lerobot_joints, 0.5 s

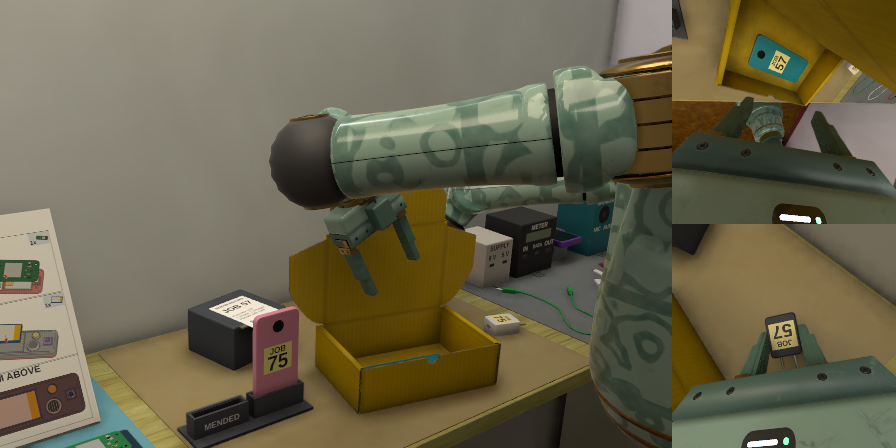R joints 54 25 -63 58 83 -55 -7, 612 -160 59, 38 38 -84, 70 -71 0, 39. L joints 79 29 -88 83 131 -91 71, 450 74 192, -26 -35 -90, -6 -92 38, 82. Torso joints 456. Base. Camera -198 879 577, 66 -69 -30, -72 -69 4
{"right_j1.pos": 53.8, "right_j2.pos": 24.8, "right_j3.pos": -63.1, "right_j4.pos": 57.8, "right_j5.pos": 82.6, "right_j6.pos": -55.1, "right_j7.pos": -7.2, "right_grip.pos": 36, "left_j1.pos": 78.6, "left_j2.pos": 28.6, "left_j3.pos": -87.8, "left_j4.pos": 83.3, "left_j5.pos": 130.5, "left_j6.pos": -91.3, "left_j7.pos": 71.2, "left_grip.pos": 74, "t1.pos": 455.8, "forward.pos": 0.0, "left.pos": 0.0, "turn_left.pos": 0.0}

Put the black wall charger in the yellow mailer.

{"right_j1.pos": 47.0, "right_j2.pos": 49.1, "right_j3.pos": -64.5, "right_j4.pos": 93.4, "right_j5.pos": 81.5, "right_j6.pos": -56.6, "right_j7.pos": 4.8, "right_grip.pos": 24, "left_j1.pos": 78.9, "left_j2.pos": 29.3, "left_j3.pos": -84.1, "left_j4.pos": 83.0, "left_j5.pos": 131.3, "left_j6.pos": -98.3, "left_j7.pos": 52.9, "left_grip.pos": 74, "t1.pos": 455.7, "forward.pos": 0.1, "left.pos": 0.1, "turn_left.pos": 0.0}
